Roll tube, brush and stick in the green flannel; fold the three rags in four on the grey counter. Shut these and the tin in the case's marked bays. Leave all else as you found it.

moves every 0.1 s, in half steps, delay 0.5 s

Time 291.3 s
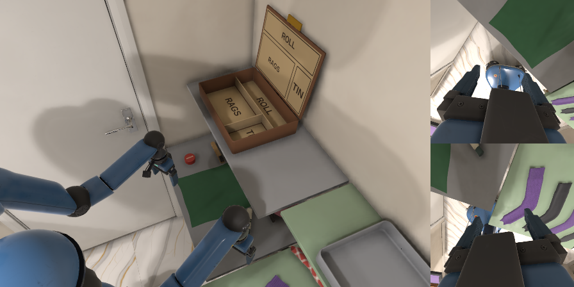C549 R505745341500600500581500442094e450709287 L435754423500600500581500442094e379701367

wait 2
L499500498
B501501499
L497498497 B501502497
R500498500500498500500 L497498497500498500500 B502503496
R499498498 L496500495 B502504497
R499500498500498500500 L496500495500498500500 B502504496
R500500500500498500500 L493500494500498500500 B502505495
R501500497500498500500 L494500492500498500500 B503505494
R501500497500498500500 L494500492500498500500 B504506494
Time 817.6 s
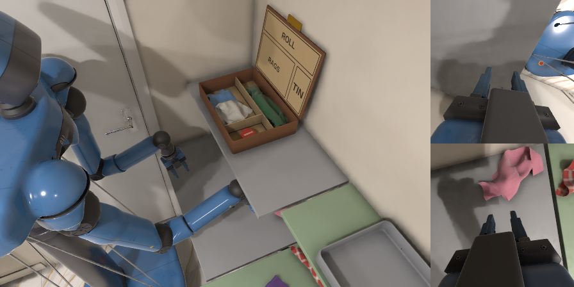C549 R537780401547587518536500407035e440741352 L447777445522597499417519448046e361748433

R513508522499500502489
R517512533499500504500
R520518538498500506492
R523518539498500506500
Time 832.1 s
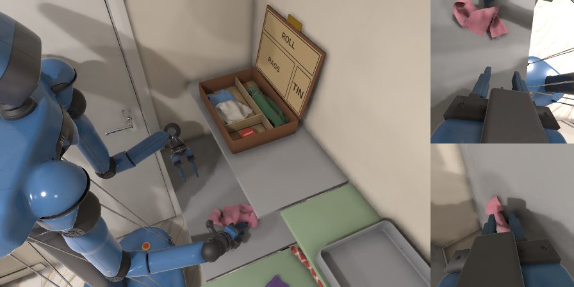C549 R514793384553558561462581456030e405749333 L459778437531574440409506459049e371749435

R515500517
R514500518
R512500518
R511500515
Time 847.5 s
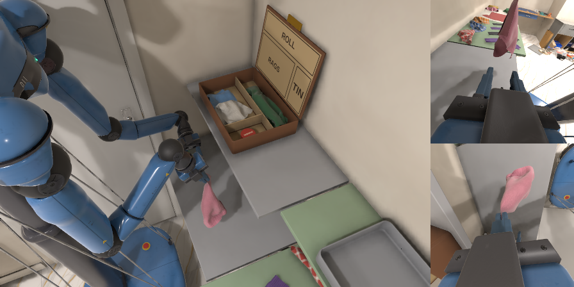C549 R480721398537591518418541460002e410705336 L468750436535531412407500463040e386703446

L517478466490476494500
L520490465491480495500
L526500465
L528504468
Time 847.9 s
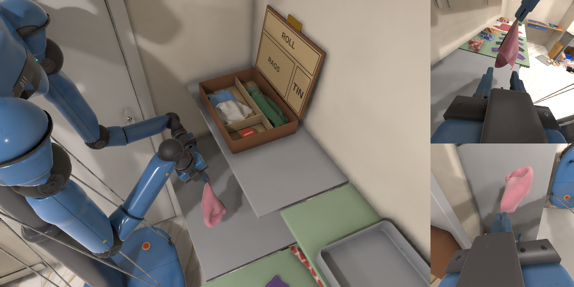C549 R480721398537591518418541460002e410705336 L468741430551524417415501448040e375705439

L525506475
L517506483
L510504491
hold
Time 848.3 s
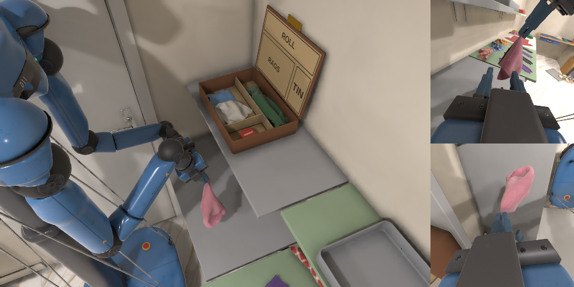C549 R480721398537591518418541460002e410705336 L472737422564516425424500435040e366705433

hold
hold
hold
hold
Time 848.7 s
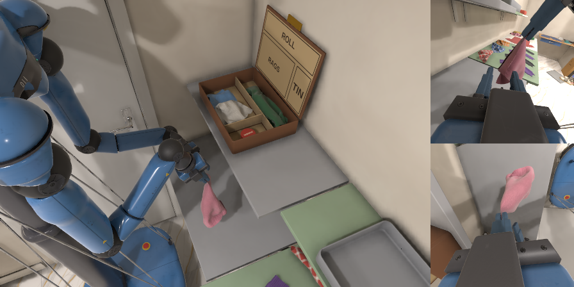C549 R480721398537591518418541460002e410705336 L477738417564515425424500435040e368705434

hold
hold
L502500494
L506500490500500500496
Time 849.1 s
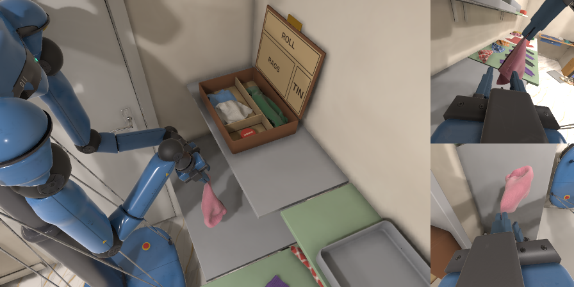C549 R480721398537591518418541460002e410705336 L477739417564515425424500435040e368705434

L507500488
L506502490
hold
L501500498
L500500500500500500486
hold
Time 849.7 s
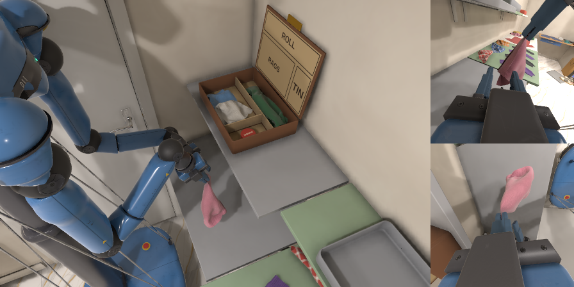C549 R480721398537591518418541460002e410705336 L478739416565515425424500435040e368705434

hold
hold
L500498500500498500490
hold
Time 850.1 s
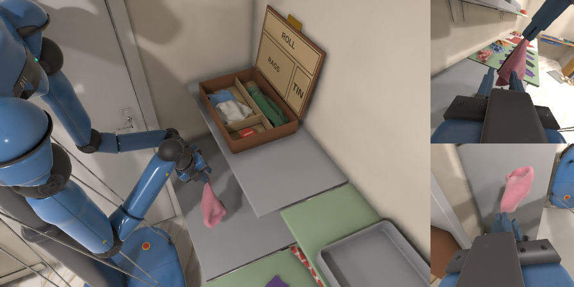C549 R480721398537591518418541460002e410705336 L479739415564515425424500435036e369705434

L498500499500500500500
hold
L500500500500500500494
L500500500500500500494
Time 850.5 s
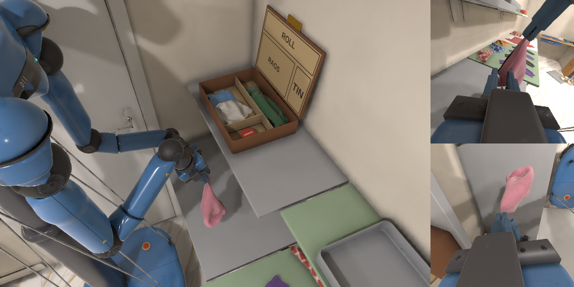C549 R480721398537591518418541460002e410705336 L479739415565515425424500435015e369705434

hold
hold
hold
hold
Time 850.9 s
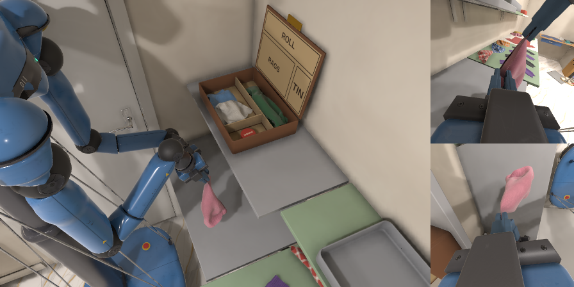C549 R480721398537591518418541460002e410705336 L479739415565515426425500434005e368705434

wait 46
R500500500500500500528
hold
hold
hold
hold
hold
hold
hold
hold
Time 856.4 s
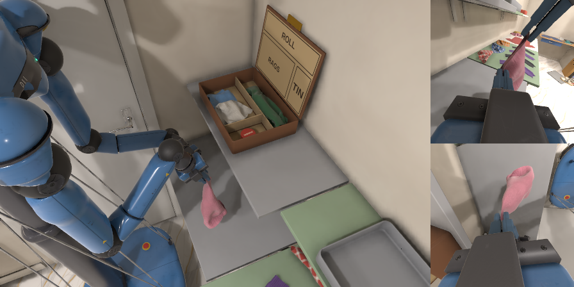C549 R480721398537591518418541460015e410705336 L479739415565515426425500434002e368705434

hold
R498486495501502503510 L494498504502500501500
R494476487504502506500 L489494511504502501500
R495484479511504511500 L485488518510506506500
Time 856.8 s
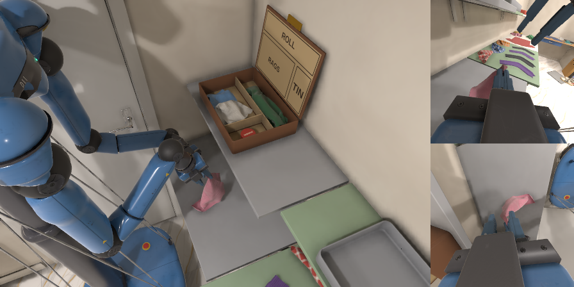C549 R480721398537591518418541460030e410705336 L479739415565515426425500434002e368705434

R498498473518506515500 L479482522517508511500
R500504468521506519500 L477476525519508512500
R502502467522506519500 L479472526519510512500
R503504469522506519500 L484470524519510512500
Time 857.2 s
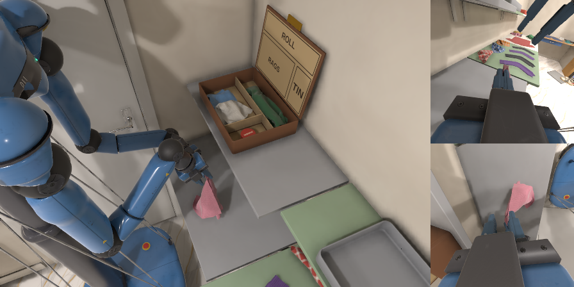C549 R480720397536591518418541460030e410705336 L478739415565516426425500434002e368705434

R506506474522504519500 L486472520519508512500
R506512479522500519500 L486476518518508509500
R505518482523496518500 L485476516515508506500
R504526484521494517500 L487476512513506505500
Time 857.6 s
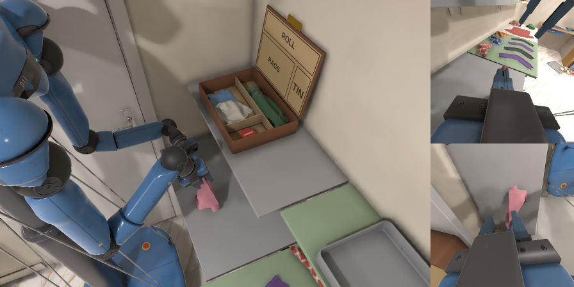C549 R480719392527592528412536468040e408705334 L474735420560528425421502438002e366705433

R506532485521494517500 L489476511513506505500
R506538485523496518500 L489476511515508506500
R505542487523496518500 L490478509516508504500
R504544491523494518500 L493480508514506503500
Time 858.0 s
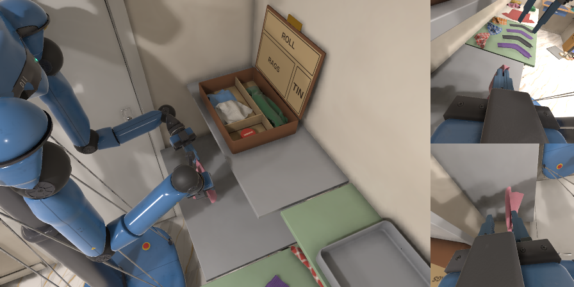C549 R481720386514589543407527476040e407705333 L470729425552544427417504444002e368705434

R504544495523494518500 L493480508513506505500
R501544498524496516500 L491482507513504505500
R499542502524494516500 L491484507514502503500
R497544507524492516500 L493484506512502502500
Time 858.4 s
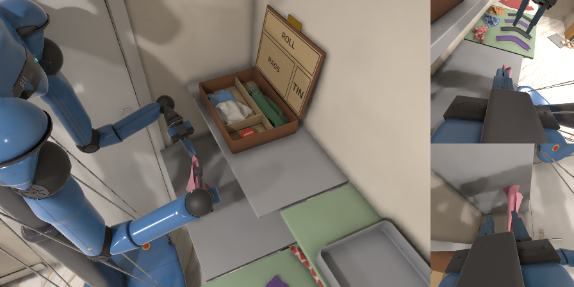C549 R482727382501581559405518476040e407705334 L468724427546554429414506449002e369705435

R496546511522492515500 L493484506510500502500
R494548515522492515500 L493486506509498504500
R491550518524492516500 L494488504509498504500
R493548519521492512500 L497490503508500501500
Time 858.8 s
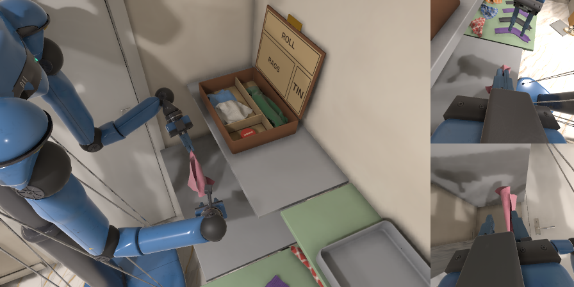C549 R483737381488568573404510474040e410705334 L466720429542562434412509453002e372705436

R493542517517494511500 L497492503508500501500
R494532515514494508500 L497492501
R494522510509496505500 L497496501504500501500
R496512505
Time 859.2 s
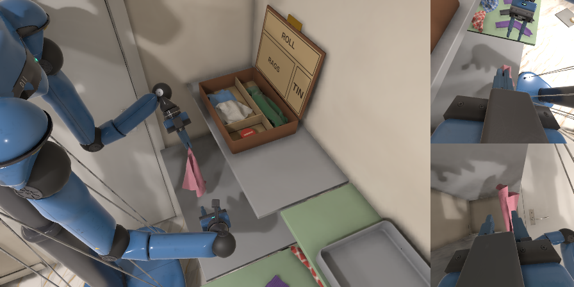C549 R482747384476551582405504470040e417705334 L464716431540569440412511454002e372705436

R499502502500500500500 L500498500
hold
hold
hold
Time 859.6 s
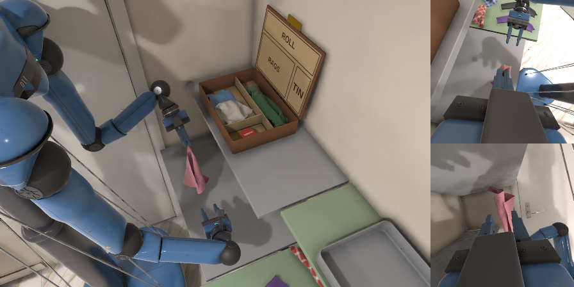C549 R480757387467536587406500465040e426703334 L464715431540572444412512454002e373705436

hold
hold
hold
R498500499
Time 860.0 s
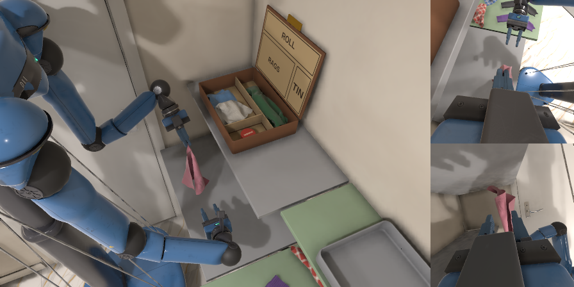C549 R480758388466534588407500464040e428703334 L463714431539573444412512454002e373705436

hold
hold
hold
hold
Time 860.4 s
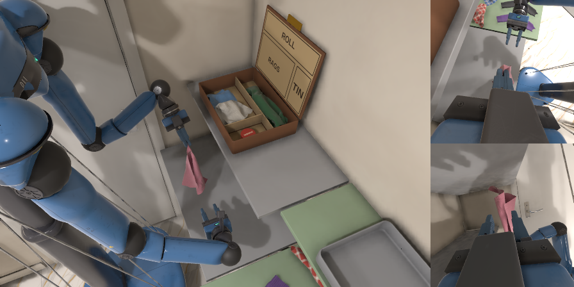C549 R480758388466535588407500464040e428703334 L464714431539573444412512454002e373705436

hold
hold
hold
hold
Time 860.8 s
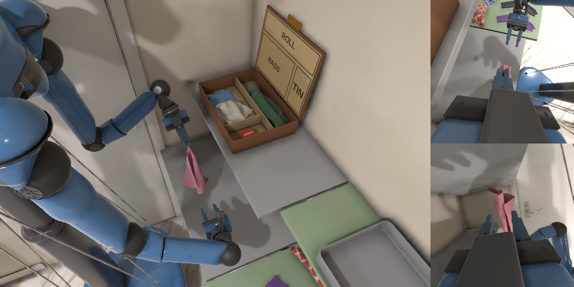C549 R480758388466535588407500464040e427703334 L463714431539573444412512454002e373705436

hold
hold
hold
hold
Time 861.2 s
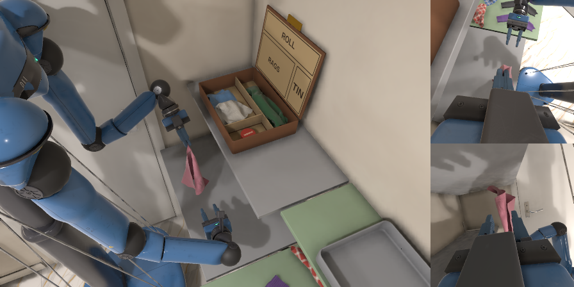C549 R480758388466535588407500464040e427703334 L463714431539573444412512454002e373705436

hold
hold
hold
hold
